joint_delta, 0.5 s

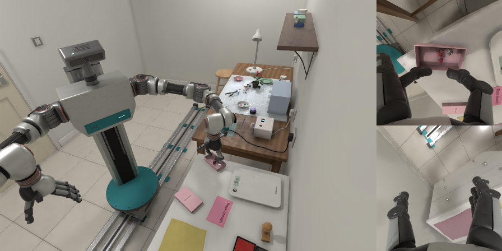R joints 90 47 -64 81 -94 115 123, 577 -324 286, 0 0 -100, 0 100 0, 126, tips 0 -75 145, 23 74 147, 0 74 147, -23 74 147. L joints 78 48 -73 73 -100 96 23, 629 354 113, 0 0 -100, 100 0 0, 26, tips 0 23 129, 23 -99 133, 0 -21 130, -23 -99 132. Torso joints 605. Base. Camera 1180 -131 892, -67 42 -61, 58 81 -7

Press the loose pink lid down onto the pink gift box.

L549498512487513556490499t500500500i500496496m500500500r500496496 B500500500
